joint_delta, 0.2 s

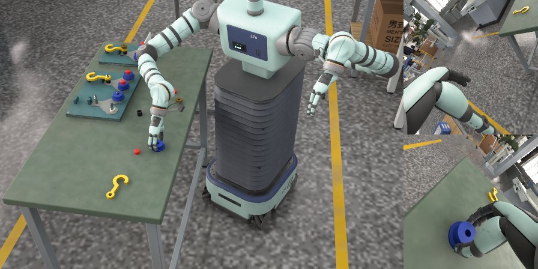R joints 69 40 -56 89 63 -80 73, 617 -93 818, 0 0 -100, 98 21 0, 38, tips 12 13 105, 18 64 105, 3 63 105. L joints -10 89 56 119 125 -107 61, 392 428 1088, 0 0 -100, -100 0 0, 81, tips 13 10 103, 18 -89 104, 3 -89 105. Torso joints 186. Base. Camera 1575 824 2022, -60 -44 -66, -58 82 -2

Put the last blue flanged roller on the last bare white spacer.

R500500500500500500500498t500499500i500499500m500495500 B500500500
